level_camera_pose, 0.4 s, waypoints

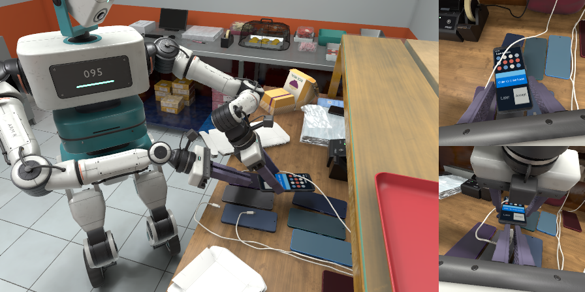R 84 581 651, 93 36 1, 2 0 -100, 9. L 174 580 652, 59 81 1, 2 0 -100, 73. Camera 1452, 1 58 82, 100 -1 0
R521645413593536501502500400009 L544645413559581501502500400073

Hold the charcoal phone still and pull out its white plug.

R520645413593536502502500400000 L544645413559581501502500400063
